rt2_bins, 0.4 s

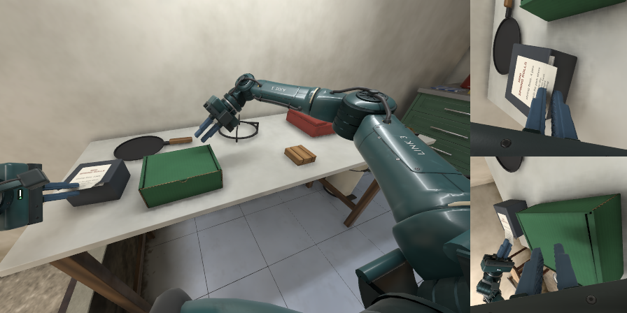R 571 -74 134, -6 77 -64, -3 -64 -77, 16. L 485 258 91, 70 -25 -67, -67 8 -74, 9. Base. Head -19 36. Camera 111 -29 374, 77 -27 -58, -33 -94 0

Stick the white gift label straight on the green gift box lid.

0 128 128 128 128 128 128 217 128 128 129 128 128 128 255 128 128 128 128 128
